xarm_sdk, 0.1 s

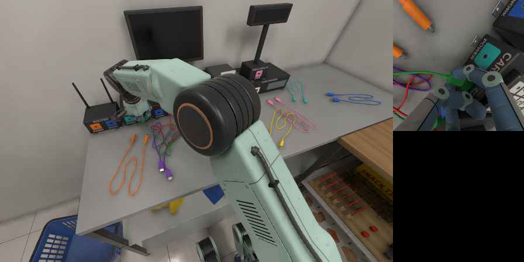R 644 229 39, 36 -3 -93, 93 2 36, 25, tips 0 29 102, 13 -9 141, -14 -8 141. Base. Head -21 47. Camera 88 182 491, 64 -24 -73, -35 -94 0
arm.set_servo_cartesian([643.8, 229.0, 39.5, 159.2, 1.8, 90.5])
arm.set_gripper_position(147)
arm.move_thumb(0.0, 28.6, 102.1)
arm.move_index(13.3, -8.7, 140.6)
arm.move_middle(-14.3, -8.0, 141.4)
base.move(0.0, 0.0, 0.0)
head.move(-20.6, 47.0)

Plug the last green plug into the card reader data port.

arm.set_servo_cartesian([649.8, 230.6, 37.6, 158.5, 1.8, 90.5])
arm.set_gripper_position(55)
arm.move_thumb(0.0, 28.5, 102.1)
arm.move_index(-9.8, -2.2, 131.5)
arm.move_middle(10.2, -1.8, 131.5)
